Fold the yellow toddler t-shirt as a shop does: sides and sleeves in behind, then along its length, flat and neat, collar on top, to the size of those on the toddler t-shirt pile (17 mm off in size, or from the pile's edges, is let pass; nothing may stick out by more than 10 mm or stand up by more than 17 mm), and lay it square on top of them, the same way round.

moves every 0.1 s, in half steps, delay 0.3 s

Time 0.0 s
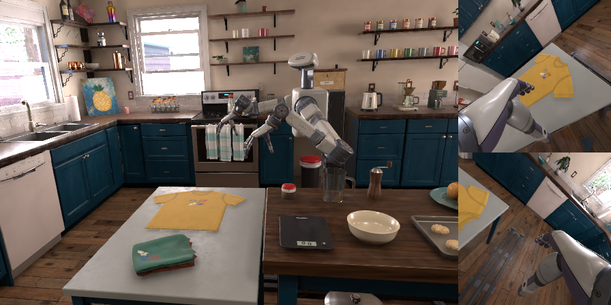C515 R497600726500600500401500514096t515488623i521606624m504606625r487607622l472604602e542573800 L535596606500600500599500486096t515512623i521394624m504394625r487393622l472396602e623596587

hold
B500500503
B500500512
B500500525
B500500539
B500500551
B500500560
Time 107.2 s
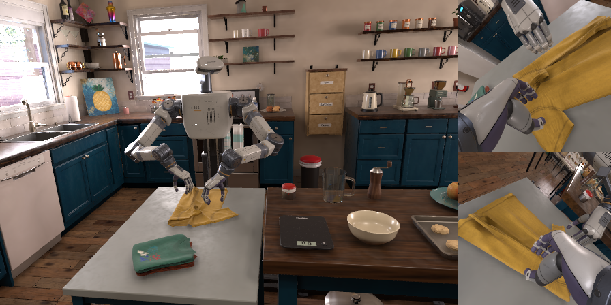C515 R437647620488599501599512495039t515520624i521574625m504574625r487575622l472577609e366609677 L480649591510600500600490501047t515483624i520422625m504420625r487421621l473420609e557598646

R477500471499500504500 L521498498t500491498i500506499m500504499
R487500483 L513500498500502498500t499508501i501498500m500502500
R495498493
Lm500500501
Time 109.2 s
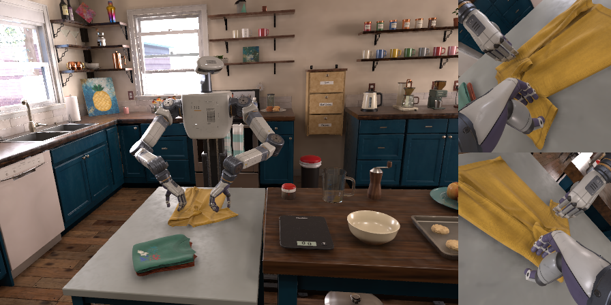C515 R429659598478597501597523495039t515520624i521574625m504574625r487575622l472577609e378606666 L488660593522598499597478495040t515481624i521426625m504425625r488425621l473423609e557600647

L502506500
L506502501
L508502499
L510502500i499500501
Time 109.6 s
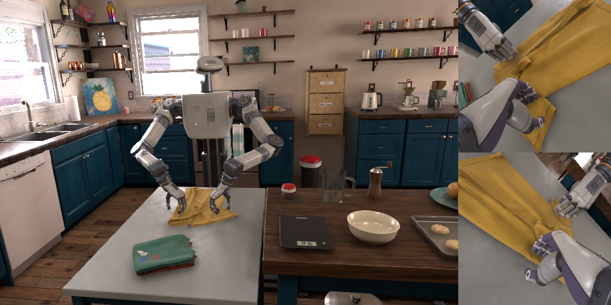C515 R430662598478598501597522495039t515520624i521573625m504574625r487575622l472577609e378607666 L488662593522598499597478495040t515481624i521426625m504426625r488425621l473423609e556601648

Rm500501501 L512502500
Ri500502501 L514502503
L514504503
L514504503i500499500
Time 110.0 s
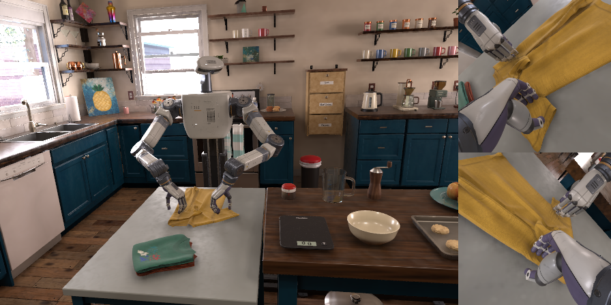C515 R430662598478598501597522495038t515520624i521573625m504574625r487574622l472577609e378607667 L490662593522598499597478495040t515481624i521426625m504426625r488425621l473423609e557601648

Rt500499500 L514504501
L516504501
Ri500503500 L516504503i501500500e514492503
L514504503
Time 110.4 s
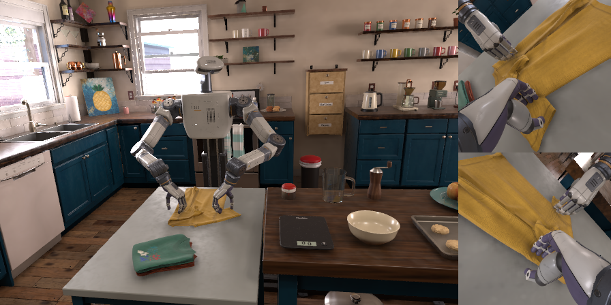C515 R430662598478598501597522495038t515520624i521573626m504574625r487574622l472577609e378607667 L492662594522598499597478495040t515481624i520426626m504426625r488425621l473423609e559601649

L514504501
Rm501502500 L512504500
L510504502
L508504501
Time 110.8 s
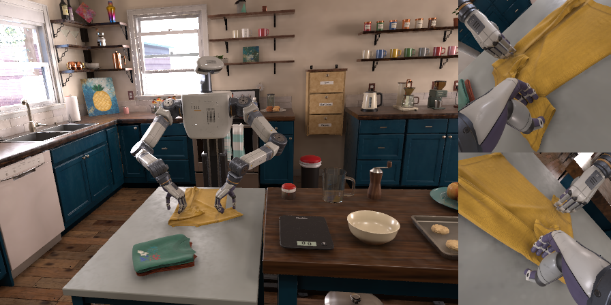C515 R430662598478598501597522495039t515519624i521573625m504574625r487574622l472577609e378607667 L495662594522598499598478495040t515481624i521426626m504426625r488425621l473423609e561600650

Lm500501500
Rm500501501
hold
Ri501503500m499501501
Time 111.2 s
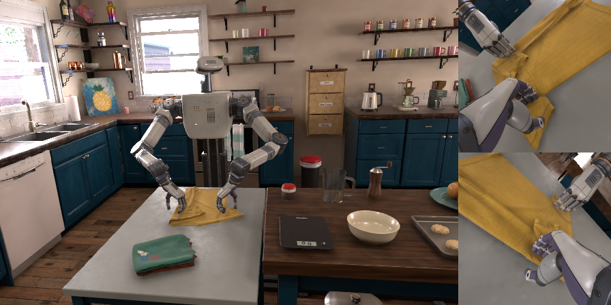C515 R430662598478598501597522495040t515519624i521574625m505574625r487574622l472577609e378607667 L497662594522598499598478495040t515481624i521426626m504426625r488425621l473423609e563599650

hold
R500500500t500501500 L502500500t500499500
R498490500500500500500 L502492500i499501499
R498478502500500498500i500500501m500499500l501499500 L502482498500500500500i500501500r500501500
R499466504i499499500 L503474496500500502500i500501500
R501464506501500496500t500503500m500498499r500495500l500494500 L502472498499500504500t500497500i500501500m500501500r500506500l500506500
R501470506499500496500t500501500i500498500r500499500l500499500 L502476498499500504500t500499500r500501500l500501500
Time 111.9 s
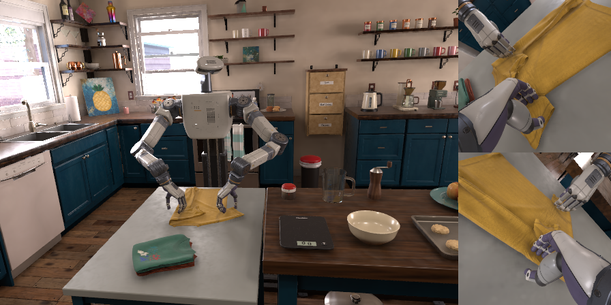C515 R430661598478598501597522495040t515520624i522575625m504575626r487574622l472577609e378607667 L497662595522598499597478495039t515480624i521426625m504426625r488425621l473423609e563599650

R503482509499500496500 L503484496499500504500
R506492511501500496500 L503490494501500506500
R513498519501500496500i500499500 L505496493501500506500
R522500526501500494500 L510498492501500506500
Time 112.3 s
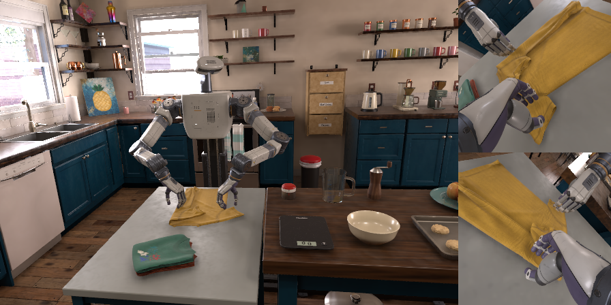C515 R430655599480598501598520495037t515522624i521574625m504573625r487572622l472573609e376606667 L497657594520598499598480495036t515478624i521427625m504427625r488429621l473427609e565598651

R532500536499500494500r500499500 L510498490501500506500t500498500m500501500r500501500l500501500
R539500544499500494500 L510498488501500508500t501493499i500503500m500502500
R546500551499500494500t500501500i500499500m500499500l500499500 L513498484501500508500t500498500i500501500m500501500
R550502558501500494500 L515500484501500508500t500501500
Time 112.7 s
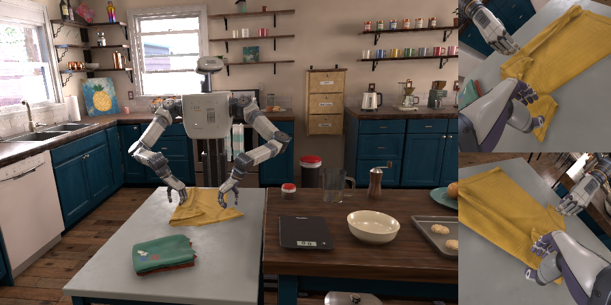C515 R432654603483599501598517495037t515521624i521573626m504573625r487573622l473575609e374607669 L498656593516599499599484495037t515479624i521427625m504427625r488427621l473425609e566598651

R556500561501500494500 L513498484501500508500
R563500566501500492500 L513500484501500508500
R567500569499500492500 L513498482499500508500r500501500l500501500
R568500571499500492500 L515500484499500508500
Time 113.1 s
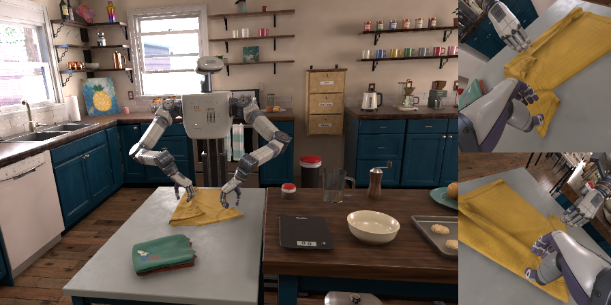C515 R441654612487599500599513495036t515522624i521572626m504572625r487572622l473575609e373611674 L500655590511599500599489495032t515476624i521429625m504429625r488428621l472426609e566598651

R568500571499500494500i500499500r500499500l500499500 L513498484501500506500t500498500i500501500m500501500
R569500569501500494500 L513500486501500506500t501493499i500503500m500502500
R569502569501500494500t500503499i500497499 L510500488501500506500t500498500i500501500m500501500l500501500
R567500569501500494500t500501500i500499500m500499500 L508500489t500493499i500504500m500503500
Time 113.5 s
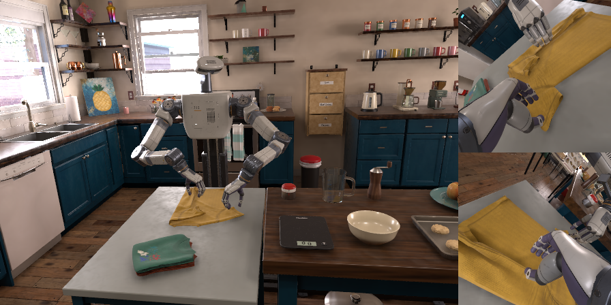C515 R454654626492600500600508495035t515522624i521572626m504572625r487572622l473574609e375616678 L503655587505600499600495495034t515478624i521429625m504429625r488429621l472426609e566598651

R565500569501500494500t500502500i500498500m501500500 L506500491499500504500t499503501i500499500m500499500r500501500
R562498562t500506500i500497500m500499500 L503498492i500499500m500499500
R559500557499500496500t500502500i500499500r500499500l500499500 L503502496m500499500
R555500553499500496500t499498500i500502500 Lt500502500
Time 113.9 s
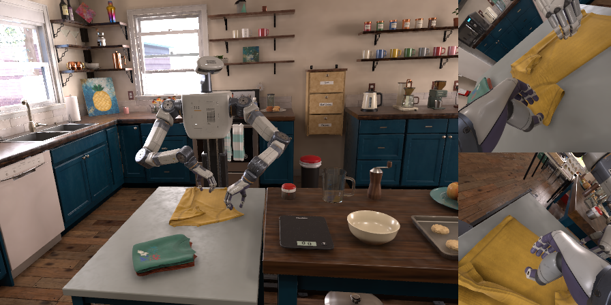C515 R468654639496600500600504495032t516524624i521570625m504572625r487572622l472573609e379622682 L505655584501600500600499495028t515473624i521431625m504430625r488429621l472427609e565598651

R546502547t499497500i500502500m500499500 L500508500
R540500540500500498500 L500510500
R533506532 L500514500
R528514527 L500516500
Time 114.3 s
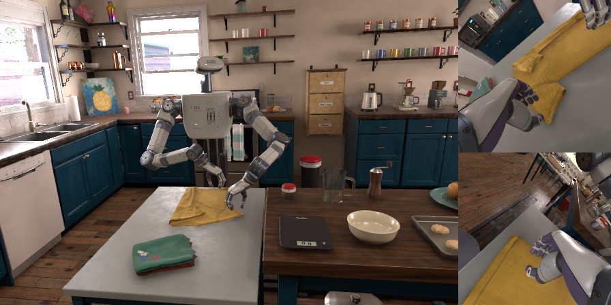C515 R480654651499600500600501495029t515526624i521569625m504571625r487571622l472573609e385626685 L505655583500600500600500495031t515476625i521430625m504430625r488430621l472427609e565598651

R522524522 L500518500
R517528517 L500516500
R512528512 L500514500
R505526505 L500516500
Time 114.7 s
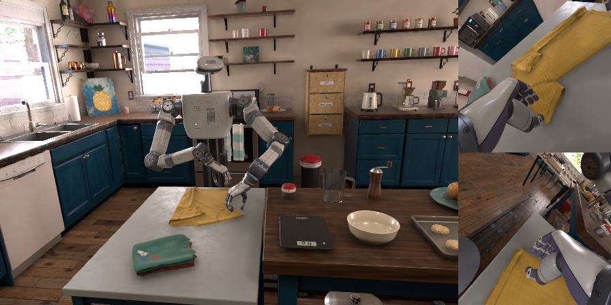C515 R486655657500600500600500495031t515524624i521570625m504570625r487571622l472573609e390629687 L505657583500600500600500495032t515476624i521430625m504430625r488430621l472427609e564599651

R502520500 L500516500
R498518500 L500518500
R498516500 L500516500
R500514500 L500514500
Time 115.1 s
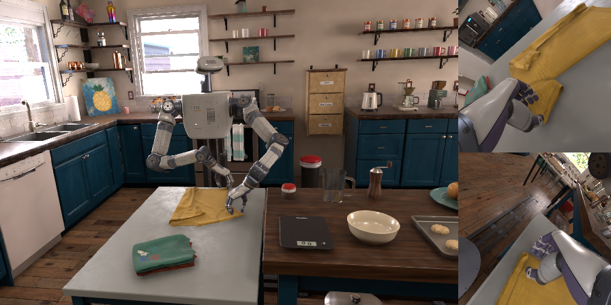C515 R489660660500600500600500495031t515524624i521570625m504570625r487571622l472573609e392630689 L505660583500600500600500495032t515476624i521430625m504430625r488430621l472427609e563600651

L500510500
R500504500
hold
hold
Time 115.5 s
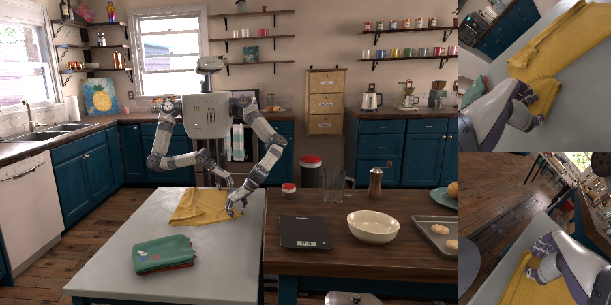C515 R489664660500600500600500495031t515524624i521570625m504570625r487571622l472573609e391631690 L505664583500600500600500495032t515476624i521430625m504430625r488430621l472427609e562601651

Rt501500500
Rr500496500l500496500 Lr500503500l500503500
R498502500t501509499i500495499m500498500r500494500l500494500 Lt501491499i500503500m500502500r500505500l500506500
R496502499t502519496i499490498m500496499 L500504500t502480495i500509498m500505499
R494502499t503531489i499484495m500492497 L498504500t503468489i500516496m500508498r500503500
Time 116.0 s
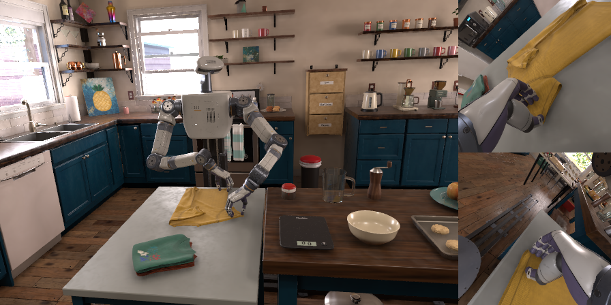C515 R489664660500600500600500495031t515524624i521570625m504570625r487571622l472573609e392631690 L505664583500600500600500495032t515477624i521430625m504430625r488430621l472427609e562601651

R494502499t504533485i499481494m500489497r500497500l500497500 L498504502t504467485i499519494m500511497r500503500l500503500
R494500501t503520490i500487496r500496500l500496500 L498502502t502480491i499513496r500504500l500504500
R494500501t502514493i500488496r500496500l500496500 Lt502487495m500506499r500505500l500505500
R494500501t502512495i500487496m500496499r500496500l500496500 L498502500t502490496i500511497r500505500l500504500
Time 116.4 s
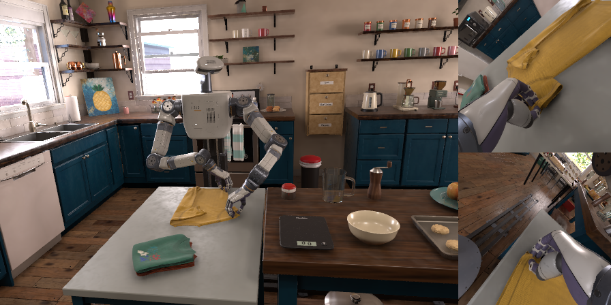C515 R488664660500600500600500495002t516544619i520559623m504564623r487565622l472567609e391631691 L505664583500600500600500495001t516454619i521440623m504437624r488435621l472433609e561602651

R494500499t501509497i499488497m500496500r500496500l500496500 L496502499t502492497i500511497r500504500l500504500
R494500499t501508497i499489497 L496502499t501494498i500510498m500502500r500503500
R494502499t501510496i499488496m501496499r500497500l500497500 L496502499m500502500r500502500l500502500
R494502501t501510496m501496499r500497500 Lt501492497i500511497m500503500r500502500l500502500
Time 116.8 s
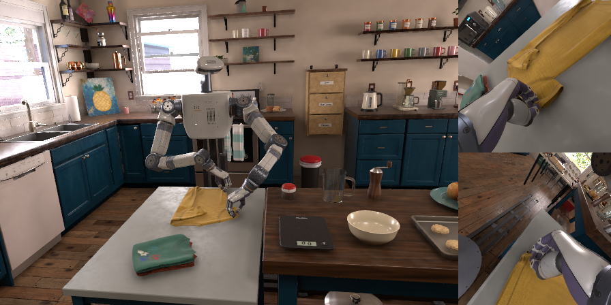C515 R487664660500600500600500495000t516546619i521560624m504560623r487560622l472562609e390631691 L505664583500600500600500495000t516453619i521439624m504442623r488441621l472438609e561602651

R494502501t502512495i499487496m501495499 L496504501t501488495i499512496m500504499r500502500
R494502501t502517492i499484494m500494498l500499500 L496504501t502486493i499513495m501505498l501502500
R494502499t503522488i499480492m500492497l500499500 L496504501t502481491i499516494m501506498r500502500
R492502499t504525486i499478491m500491496r500499500l500498500 L496504499t503477487i499519492m501507497
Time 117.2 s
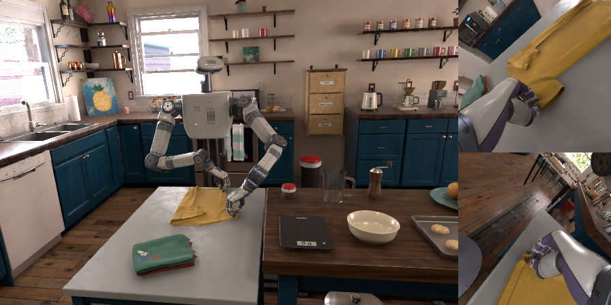C515 R486664661500600500600500495000t516546620i521560625m504559624r487556622l472558609e389630691 L504664583500600500600500495000t516454620i521440625m504443624r488443621l472441609e561602651

R492502499t504527484i499477490m501490496 L496504499t504474485i499521491m500508496l500501500
R492504499t505528483i500476489r500498500 L496504499t504472483i499523490m500509496r500501500l500501500
R494504499t505529482i501475489m501490496l501498500
Rm500489495r500498500 L498504500t505471483i499524490m501509496r500501500l500501500
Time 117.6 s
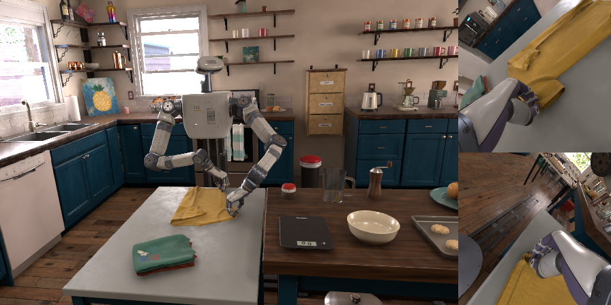C515 R485664661500600500600500495000t515546620i518560625m504557624r487555622l472557609e388630692 L504664583500600500600500495000t516453620i521440625m505444624r488446621l473443609e561602651

Rt505528482i496476489 Lt505471482i501525489m501510496r500501500l500502500
Lt505471482r500501500
Rm501489495 Li496525489r500502500
Rt506529482l500499500 Lt504471482l500501500
